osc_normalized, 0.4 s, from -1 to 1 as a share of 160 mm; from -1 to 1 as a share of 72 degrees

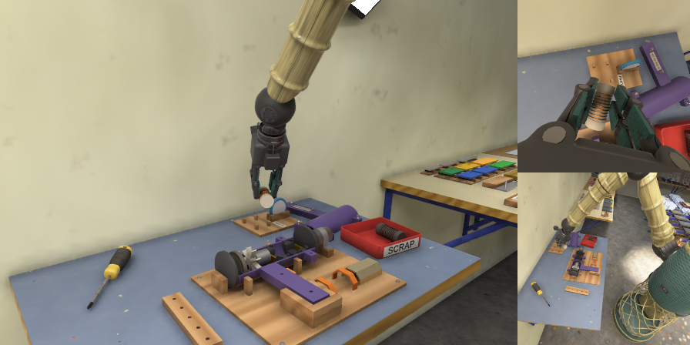R 698 -636 129, 24 -36 -90, -84 -54 -1, 31. Base. Camera 344 240 411, 38 -89 -25, -92 -39 1

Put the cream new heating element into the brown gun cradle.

[-0.364, 0.405, -0.005, -0.002, 0.004, -0.455, 0.99, 0.000, 0.000, -0.001]
